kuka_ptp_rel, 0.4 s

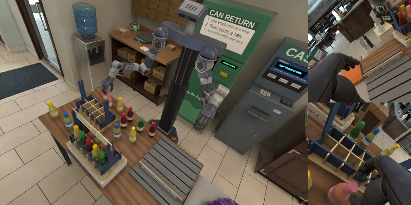R joints 61 22 -45 91 25 -71 -15, 507 -347 159, 0 0 -100, 100 1 0, 39, tips 15 20 124, 24 74 125, 7 74 125, -10 41 66, -21 39 60. L joints 80 31 -37 117 46 -91 -14, 424 410 347, 24 1 -97, -97 -4 -24, 96, tips 15 12 123, 21 -106 124, 4 -106 125, -13 -107 122, -28 -104 102. Torso joints 787. Base. Camera 1110 487 1013, -63 -38 -67, -63 76 15

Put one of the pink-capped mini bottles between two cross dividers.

R: PTP_REL {A1 0.19, A2 -2.04, A3 -0.03, A4 -3.19, A5 -0.56, A6 4.20, A7 -2.25}
R: GRIP(38.8)
